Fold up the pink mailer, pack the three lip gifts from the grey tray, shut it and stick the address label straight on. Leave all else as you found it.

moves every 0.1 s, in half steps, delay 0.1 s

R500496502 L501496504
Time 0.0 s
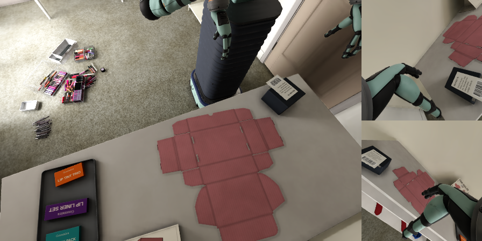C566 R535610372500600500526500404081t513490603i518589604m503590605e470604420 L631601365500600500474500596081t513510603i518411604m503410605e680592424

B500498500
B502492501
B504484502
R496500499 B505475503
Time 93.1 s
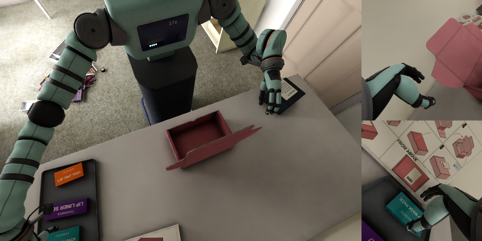C566 R401657216500600504522504403066t513500604i518579606m503578605e391619310 L569619316501584446499554584048t513491604i518430606m503430605e590649405

R498512525511500502500
R500512518506500501500
R501514512
R499512506502500500500
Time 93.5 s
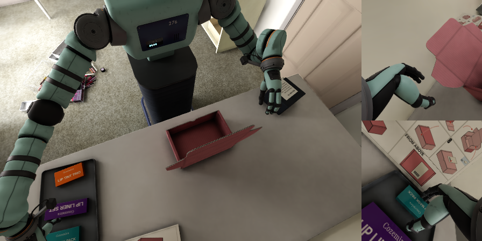C566 R401660221498600509522510403066t513500604i518579606m503578605e390621312 L569619316501584446499554584048t513491604i518430606m503430605e590649405

R499506506
R499506513
R496504517i500499500m501500501
R494504520
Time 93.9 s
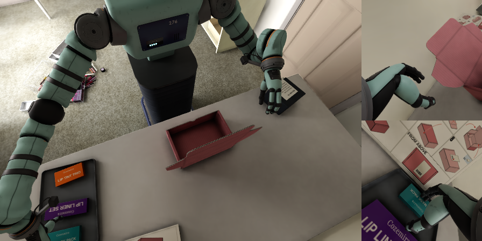C566 R401661222498600509522509403067t513500604i518580605m503580604e388622313 L569619316501584446499554584048t513491604i518430606m503430605e590649405

R497500513i500498500
R499494504500500500500i500498500m500498501
R499490494498500500500i500499500
R501488487494500499500
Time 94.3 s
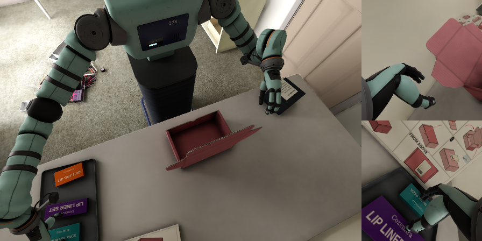C566 R400661223498600508522509403066t513500604i518578605m504579605e386622314 L569619316501584446499554584048t513491604i518430606m503430605e590649405

R504490483489500498500i500501500
R503494479487500497500
R502496483489500498500
hold
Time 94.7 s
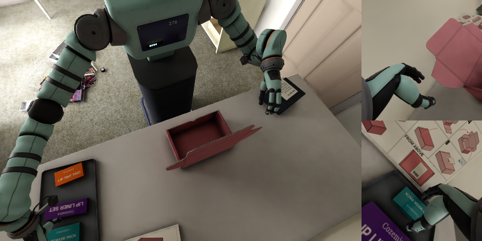C566 R401660219500600501522501403066t513500604i518579605m504578606e388623313 L569619316501584446499554584048t513491604i518430606m503430605e590649405

hold
hold
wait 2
R502508501500498498500
R502518501
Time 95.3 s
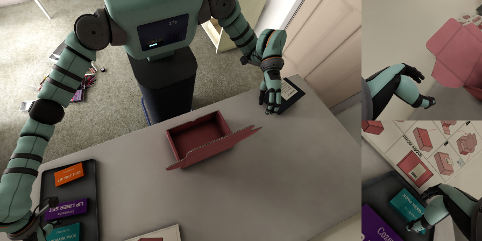C566 R401660218500600500522500403066t513500604i518579605m504578606e389623313 L569619316501584446499554584048t513491604i518430606m503430605e590649405

R500520502
R500516502
R500508502
R503500503m500501500
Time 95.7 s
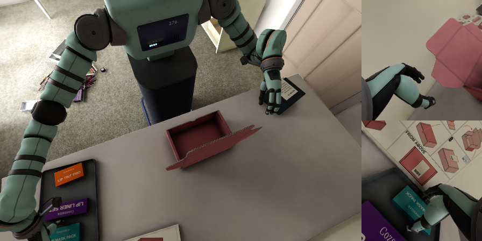C566 R401665218500600500523500403066t513500604i518579605m504578606e390624313 L569619316501584446499554584048t513491604i518430606m503430605e590649405

hold
hold
Rt500504500i500497500m500498500
Rt500506500i500495500m500495500
Ri500495500
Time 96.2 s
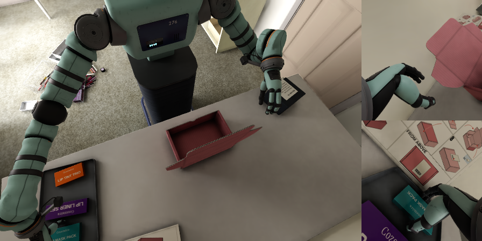C566 R401665218500600500523500403063t513502604i518577605m503577606e390625313 L569619316501584446499554584048t513491604i518430606m503430605e590649405

Rt500505500i500495500m500495500
Rt500505500i500495500m500495500
Rt500505500i500495500m500495500
Rt500505500i500495500m500495500
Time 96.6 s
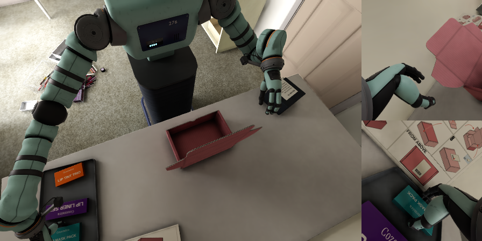C566 R401665218500600500523500403051t513508604i518571605m504571606e390625313 L569619316501584446499554584048t513491604i518430606m503430605e590649405

Rt500501500i500499500m500499500
Rt500507500i500497500m500499499
Rt500512499i500494499m500497499
Rt500515498i500492499m500496499
Rm500495499
Rt501514498i500490499m500493499
hold
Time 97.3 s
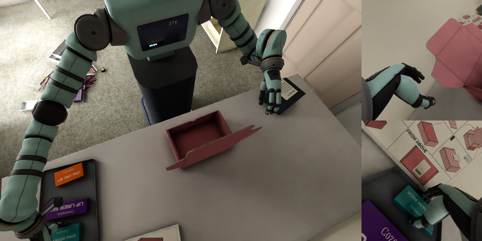C566 R401665218500600500523500403047t513510604i518569605m503569605e390625313 L569619316501584446499554584048t513491604i518430606m503430605e590649405

hold
hold
hold
R499494502
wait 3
R501480504
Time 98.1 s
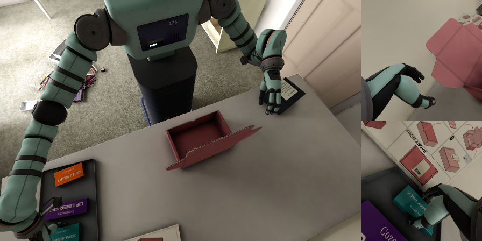C566 R401665218501600500523500403047t513510604i518569605m503569605e390624313 L569619316501584446499554584048t513491604i518430606m503430605e590649405

R503464505500498500500
R510452514
R519444528500498500500
R532442548500494500500
